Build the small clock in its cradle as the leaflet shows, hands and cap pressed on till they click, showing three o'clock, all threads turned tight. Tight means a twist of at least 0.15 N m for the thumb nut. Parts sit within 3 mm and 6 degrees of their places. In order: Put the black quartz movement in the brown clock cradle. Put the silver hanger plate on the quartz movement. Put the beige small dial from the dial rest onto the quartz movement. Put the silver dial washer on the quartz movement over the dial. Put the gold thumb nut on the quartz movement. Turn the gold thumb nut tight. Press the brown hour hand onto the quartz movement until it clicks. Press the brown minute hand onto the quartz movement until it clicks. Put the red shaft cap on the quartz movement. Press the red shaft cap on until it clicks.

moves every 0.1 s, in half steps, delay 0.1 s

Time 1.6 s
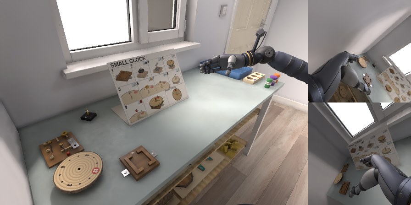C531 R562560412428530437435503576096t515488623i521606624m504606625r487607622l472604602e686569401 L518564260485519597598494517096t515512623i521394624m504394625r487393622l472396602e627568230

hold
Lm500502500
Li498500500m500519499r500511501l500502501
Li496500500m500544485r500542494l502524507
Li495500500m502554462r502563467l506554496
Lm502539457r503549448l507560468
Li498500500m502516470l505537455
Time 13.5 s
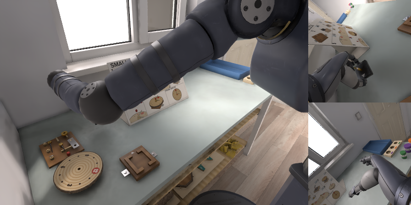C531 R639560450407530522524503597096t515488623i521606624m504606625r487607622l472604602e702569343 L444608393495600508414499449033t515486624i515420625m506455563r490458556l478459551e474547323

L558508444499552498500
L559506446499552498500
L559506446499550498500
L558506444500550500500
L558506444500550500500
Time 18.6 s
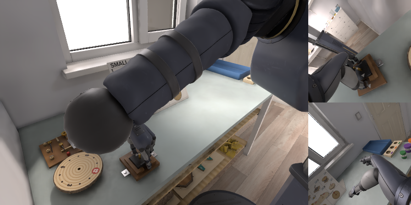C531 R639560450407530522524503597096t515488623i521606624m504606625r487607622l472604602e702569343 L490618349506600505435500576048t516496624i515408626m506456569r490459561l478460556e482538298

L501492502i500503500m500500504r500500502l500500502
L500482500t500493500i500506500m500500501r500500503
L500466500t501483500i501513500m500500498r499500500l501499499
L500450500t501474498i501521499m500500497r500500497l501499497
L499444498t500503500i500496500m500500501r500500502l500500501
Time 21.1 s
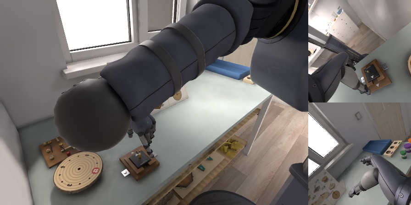C531 R639560450407530522524503597096t515488623i521606624m504606625r487607622l472604602e702569343 L490602349507600505435501576072t515513623i515395624m506456574r490460566l478461560e482533294

L484502521501486504500t500483501i500512502
L469506537501474504500t500485498i500511501
L456510549504462505500t500490493i500511496
L448512554506456504500t500489485i500510490
L441512554507452506500t501490486i501513483
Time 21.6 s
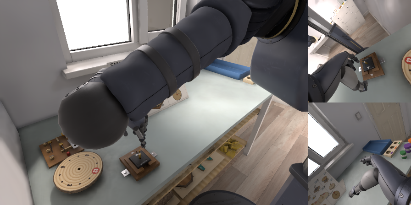C531 R639560450407530522524503597096t515488623i521606624m504606625r487607622l472604602e702569343 L482603358502600508419497558043t515492620i515412623m506456574r490460566l478461560e481535298

L437512549507452506500t501489489i501511486
L436512546508452505500t501491495i501510492
L433512538510450505500t500495498i499499502
L430512531512450504500t500492498i500502499m500500498r500499498l501499498
L430512524512450504500t500499500i500504499m500500501r500499500l501500500
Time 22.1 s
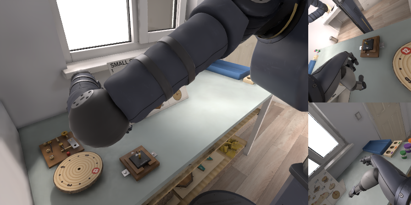C531 R639560450407530522524503597096t515488623i521606624m504606625r487607622l472604602e702569343 L462607371492599515401490510021t516477606i516425609m506456574r490460565l478461559e480543305

L428512519512450504500i500501498m500500501r500500501
L425514511514450503500t500504501i500503500m500500501
L423512506516452503500t500497499i501507498m500500498r500500498l500500498e506516504
L422512497515452501500t500499500i500502500m500500499r500500499l500500499
L422512491515454501500t501494498i501505498m500500498r500500498l500500498
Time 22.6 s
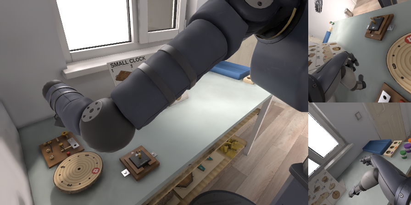C531 R639560450407530522524503597096t515488623i521606624m504606625r487607622l472604602e702569343 L443610374483596521406490467016t516476606i517432607m506456573r490460565l479461559e482547307

L422512487515454501500t500502501i499498501m500500501r500500501l500500501
L425512483515456501500t500502501
L435514482515464501500r500500502
L449518483511472500500i500499500
L470522490506484500500
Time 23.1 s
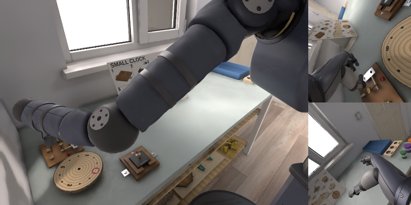C531 R639560450407530522524503597096t515488623i521606624m504606625r487607622l472604602e702569343 L423614371475593526426499433018t517476606i517430608m506456574r490460566l479461559e483551310

L489522498503494501500
L497514499
L500504500
hold
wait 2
L499506498
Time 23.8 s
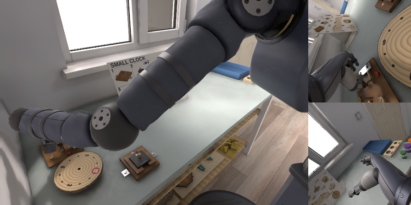C531 R639560450407530522524503597096t515488623i521606624m504606625r487607622l472604602e702569343 L420617370474593526429500429018t517476606i517430607m506456574r490460566l479461559e482553313

L499512496
L499514498
L500512500
L500508500
hold
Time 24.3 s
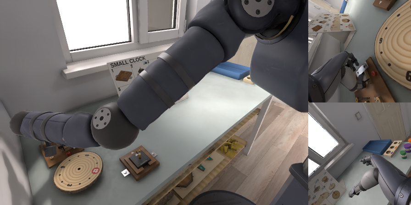C531 R639560450407530522524503597096t515488623i521606624m504606625r487607622l472604602e702569343 L420620369474593526429500429018t517476606i517430607m506456574r490460566l479461559e482554315

hold
Lt501496500i501504500
Lt501495500i501505500
Li500505500
Li500505500
Lt500499500i500505500
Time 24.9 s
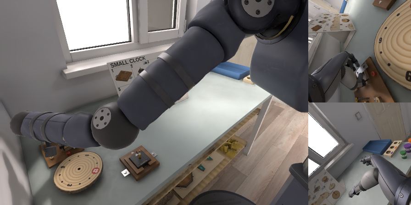C531 R639560450407530522524503597096t515488623i521606624m504606625r487607622l472604602e702569343 L420621369474593526429500429011t518472607i518435608m506456574r490460566l479461559e482554315

Lt500498500i501505500
Lt500497500i501505500
Li500502500
Lt500499499i500502499r500500499
Lt500497497i500504497m500500497r500500497l501500497
hold
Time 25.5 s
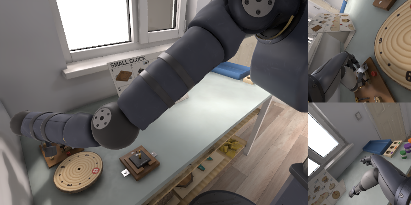C531 R639560450407530522524503597096t515488623i521606624m504606625r487607622l472604602e702569343 L420620369474593526429500429007t517470607i518439608m506456573r490460565l479461559e482554315

Lt500496498i501506498m500500497r500500497
Li501506498m500500497r500500497l500500498
Lm500500497r500500497l500500498
Lm500500497r500500497l500499498
L500498500
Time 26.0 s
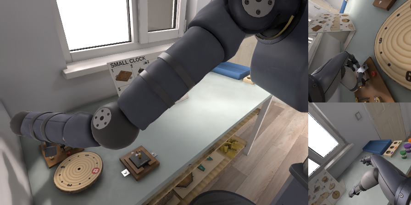C531 R639560450407530522524503597096t515488623i521606624m504606625r487607622l472604602e702569343 L420620369474593526429500429007t518470607i518439608m506456568r490460561l479461555e482554315

L500490500m500500497r500499498l500499498
L500478500
L500462500
L500450500t500497499i500502499m500499499r500499499l500499499
L504438499500502500500t500499502i500501502m500500509r500500508l500501507e498476473
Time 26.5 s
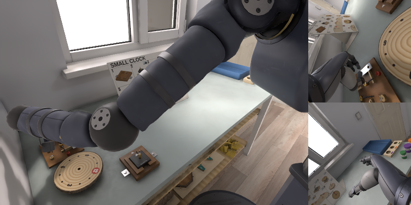C531 R639560450407530522524503597096t515488623i521606624m504606625r487607622l472604602e702569343 L420614369473593526429500429001t518466605i519444606m506456565r490459558l478460553e482553312

L510434498t500497502i500503502e501476468
L531454492t500497501i500503501
L551478487t500496500i501504500
L537492490t500496500
L513498495t500496500i500502500
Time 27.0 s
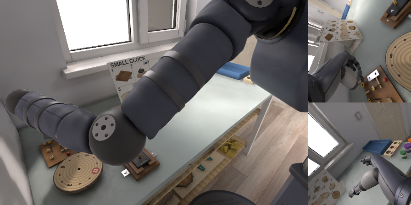C531 R639560450407530522524503597096t515488623i521606624m504606625r487607622l472604602e702569343 L427602368473593526429500430000t518462607i519448608m506457574r490459566l478461560e486550302

L500502500t500496500
Lt500499498i500503498r500500499l501500499
Lt501498498m500500498r500500497l501500498
Lm500500497l501500497
L500500500t500498499i500502499l500500498
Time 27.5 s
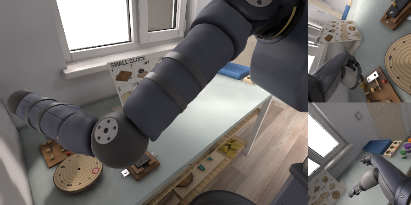C531 R639560450407530522524503597096t515488623i521606624m504606625r487607622l472604602e702569343 L428603367474593527429500430000t518460606i519449608m506456573r490459564l479461558e487550301

L496506501497500497500t500504501i500495500m500501500r499500500l500500501
L491514504493502492500t499511501i498486500m500500502r500500502
L483524506487502488500t500512499i498483500r500500502l500500502
L479532508484502485500t499511500m500499502r500500502
L476538509480502482500t500506500
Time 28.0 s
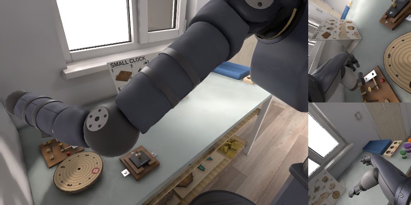C531 R639560450407530522524503597096t515488623i521606624m504606625r487607622l472604602e702569343 L425607368480596520428500430011t517471606i517434608m506457573r490460565l479461559e483549306

L475538507480502482500m500500501
L478532504484502487500
L485528501490502491500
L494520500494502496500
L498512501497500499500
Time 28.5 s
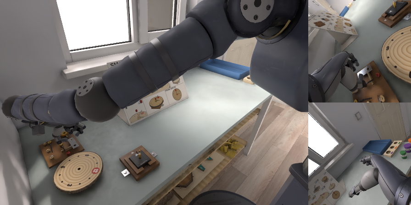C531 R639560450407530522524503597096t515488623i521606624m504606625r487607622l472604602e702569343 L421616369494600507427500432016t517475607i517431608m506456574r490460566l479461559e473545325

L500506500
L500502500500500500500
hold
hold
hold
L500508500
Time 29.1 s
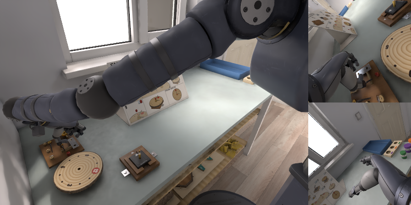C531 R639560450407530522524503597096t515488623i521606624m504606625r487607622l472604602e702569343 L420617369494600506427500432016t517475607i517431608m506456574r490460566l479461559e472545327

L500518500
L500520500500502500500
L500516500
L500510500
hold
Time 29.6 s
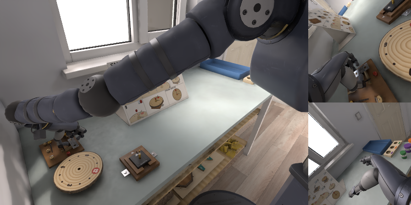C531 R639560450407530522524503597096t515488623i521606624m504606625r487607622l472604602e702569343 L420621369494600506426500433016t517475607i517431608m506456574r490460566l479461559e472546331

hold
Lt500496500i500504500
Lt500495500i500505500
Li500505500
Li501505500
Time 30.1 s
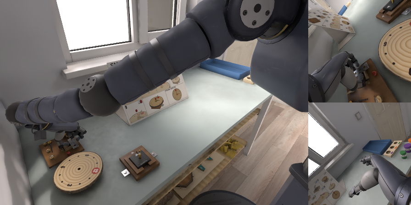C531 R639560450407530522524503597096t515488623i521606624m504606625r487607622l472604602e702569343 L420621369494600506426500433012t517473606i517434608m506456574r490460566l479461559e472546331

Li501505500
Lt501498500i501505500
Lt500501499i500501499
Lt500498498i500503498m500500498r500500498l500500498
Lt500497498m500500497r500500497
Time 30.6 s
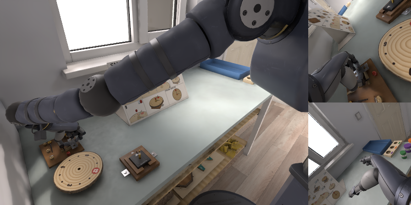C531 R639560450407530522524503597096t515488623i521606624m504606625r487607622l472604602e702569343 L420621369494600506426500433009t517471607i518439608m506456574r490460566l479461559e472546331

Lt501496498i501504498m500500497r500500497l501500497
Lm500500497r500500497
Li501505498m500500497r500500497l501499498
Lt499497499m500500497r500500497l500500498
L500498500
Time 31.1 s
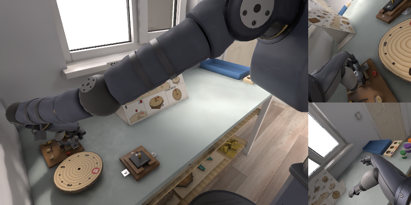C531 R639560450407530522524503597096t515488623i521606624m504606625r487607622l472604602e702569343 L420621369494600506426500433008t518470606i518438608m507456570r490460562l479460556e472546331

L500492500m500500497r500499497l500500498
L500486500
L500480500
L500476500t500497498m500499498r500499499l500499499
L500458500
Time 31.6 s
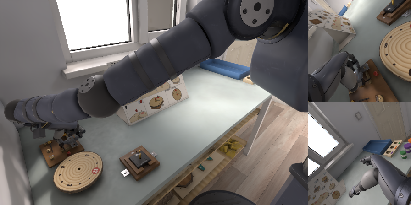C531 R639560450407530522524503597096t515488623i521606624m504606625r487607622l472604602e702569343 L420618369494600506426500433008t517470607i518438608m507456566r490459558l479460553e472545328

L503438501499500498500
L508420503496506495500
L518412508491514493500e486458480
L532416511485522489500
L547428512482526486500
